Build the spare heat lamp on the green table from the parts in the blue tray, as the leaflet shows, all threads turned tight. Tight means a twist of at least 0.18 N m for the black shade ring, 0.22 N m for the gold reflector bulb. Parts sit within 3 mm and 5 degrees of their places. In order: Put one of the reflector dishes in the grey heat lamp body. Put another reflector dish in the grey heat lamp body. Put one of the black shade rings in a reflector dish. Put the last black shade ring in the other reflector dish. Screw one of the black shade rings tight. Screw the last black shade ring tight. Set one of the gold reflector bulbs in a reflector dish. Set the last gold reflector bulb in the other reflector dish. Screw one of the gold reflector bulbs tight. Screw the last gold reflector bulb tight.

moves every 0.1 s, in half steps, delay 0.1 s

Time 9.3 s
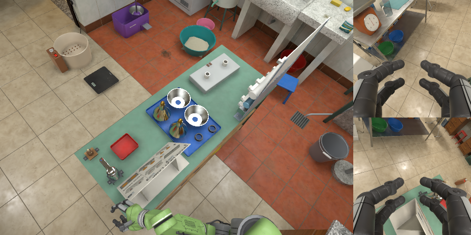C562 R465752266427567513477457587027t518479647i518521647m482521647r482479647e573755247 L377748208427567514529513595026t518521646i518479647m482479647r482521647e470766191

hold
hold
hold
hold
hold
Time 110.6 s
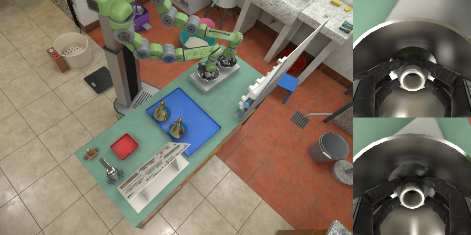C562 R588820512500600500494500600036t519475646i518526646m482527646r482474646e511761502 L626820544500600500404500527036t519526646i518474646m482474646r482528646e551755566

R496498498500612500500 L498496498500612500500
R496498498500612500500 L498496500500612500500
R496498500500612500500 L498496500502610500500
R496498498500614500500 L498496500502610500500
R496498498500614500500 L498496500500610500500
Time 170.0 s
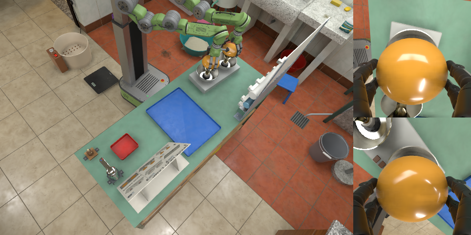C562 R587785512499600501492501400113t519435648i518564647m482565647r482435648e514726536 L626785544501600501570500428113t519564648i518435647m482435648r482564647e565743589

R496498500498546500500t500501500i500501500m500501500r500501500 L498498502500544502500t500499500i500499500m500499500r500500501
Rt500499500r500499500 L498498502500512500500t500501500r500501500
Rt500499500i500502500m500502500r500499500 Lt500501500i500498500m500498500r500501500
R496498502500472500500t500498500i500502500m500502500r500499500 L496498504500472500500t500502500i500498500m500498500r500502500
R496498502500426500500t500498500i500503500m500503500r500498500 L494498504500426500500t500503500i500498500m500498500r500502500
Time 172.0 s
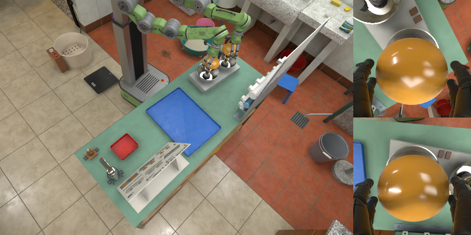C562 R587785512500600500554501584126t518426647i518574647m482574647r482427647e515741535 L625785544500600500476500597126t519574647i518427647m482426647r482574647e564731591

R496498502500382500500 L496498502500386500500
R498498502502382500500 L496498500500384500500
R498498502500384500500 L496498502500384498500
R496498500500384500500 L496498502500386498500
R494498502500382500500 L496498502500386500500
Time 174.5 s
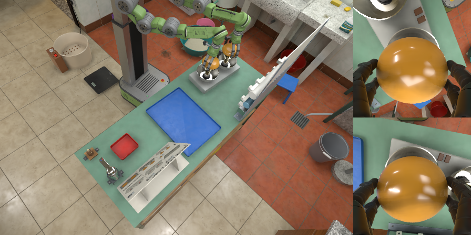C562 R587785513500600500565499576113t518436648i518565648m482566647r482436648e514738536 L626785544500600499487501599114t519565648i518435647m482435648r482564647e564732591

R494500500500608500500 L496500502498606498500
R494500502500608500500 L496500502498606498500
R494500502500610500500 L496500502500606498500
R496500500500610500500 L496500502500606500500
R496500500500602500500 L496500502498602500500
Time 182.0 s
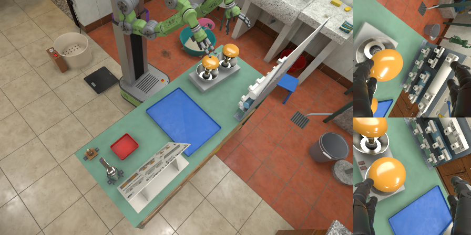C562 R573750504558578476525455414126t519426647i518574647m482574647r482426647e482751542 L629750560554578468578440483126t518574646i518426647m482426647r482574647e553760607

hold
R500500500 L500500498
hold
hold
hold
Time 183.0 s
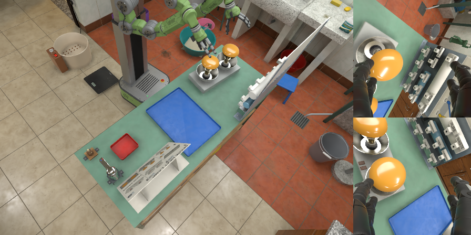C562 R573750505558578476525455414126t519426647i518574647m482574647r482426647e483751542 L629750560554578468578440483126t518574646i518426647m482426647r482574647e553760606

hold
hold
hold
hold
hold
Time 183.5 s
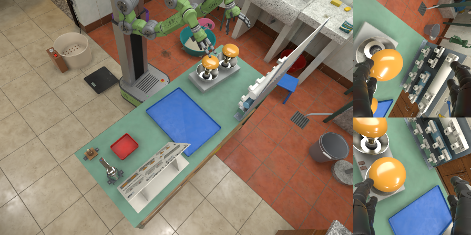C562 R573750504558578476525455414126t519426647i518574647m482574647r482426647e483751542 L629750560553578468578440483126t518574646i518426647m482426647r482574647e553760606

done
